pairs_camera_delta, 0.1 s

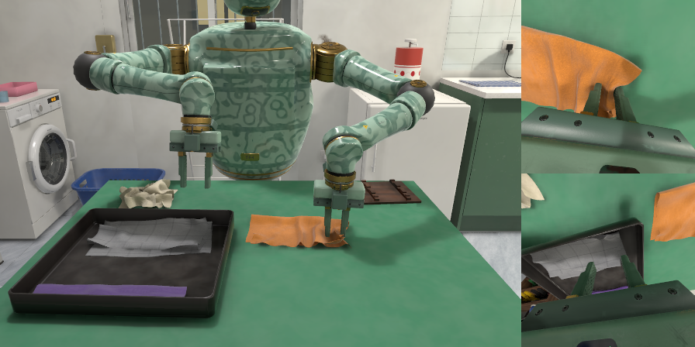R -152 21 939, -3 99 13, 100 4 -7, 46. L 177 137 949, -1 94 35, 99 5 -10, 25. Base. Camera 479, -1 -93 -36

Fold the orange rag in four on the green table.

R: position x=+0 y=+0 z=+0 | L: position x=-4 y=+2 z=+2 rotation rx=+0.5 ry=+0.0 rz=-0.1 grip=-5 | base forward=+0 left=+0 turn_left=+0.0
